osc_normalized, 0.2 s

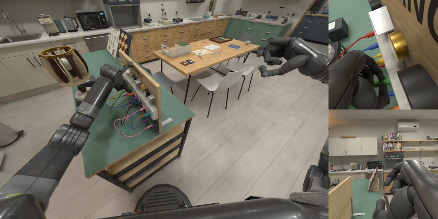R 385 -327 452, 38 79 -48, 78 0 62, 16, tips 17 25 107, 17 68 108, 7 43 74, -10 40 66, -21 39 60. L 660 166 166, 11 -32 -94, -85 -52 8, 0, tips 16 -36 106, 18 -56 109, 6 -45 63, -10 -44 56, -22 -42 51. Base. Head -6 47. Camera 72 -5 604, 68 -7 -73, -10 -100 0

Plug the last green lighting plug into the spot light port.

[-0.002, 0.002, 0.001, 0.000, 0.000, 0.000, 0.67, 0.000, 0.000, 0.000, 0.000, 0.000, 0.000, 0.000, 0.000, 0.000, 0.000, 0.000, 0.000, 0.000, 0.000, 0.000, 0.000, 0.000, 0.000, 0.000, 0.000, 0.000, 1.00, 0.000, 0.000, 0.000, 0.000, 0.000, 0.000, 0.000, 0.000, 0.000, 0.000, 0.000, 0.000, 0.000, 0.000, 0.000, 0.000, 0.000, 0.000, 0.000, 0.000]
